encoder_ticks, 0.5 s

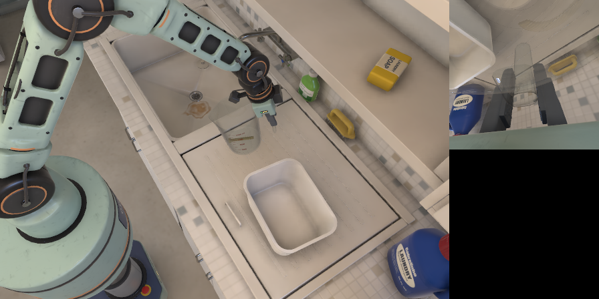R joints -5 33 -13 104 -7 25 34, 638 -92 1119, 31 -20 -93, 54 84 0, 22. Torso joints 287. Camera 239 -490 1885, 26 44 -86, 85 -52 0
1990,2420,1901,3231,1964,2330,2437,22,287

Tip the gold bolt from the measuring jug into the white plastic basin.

1751,2374,1580,3351,1832,2081,2577,0,287
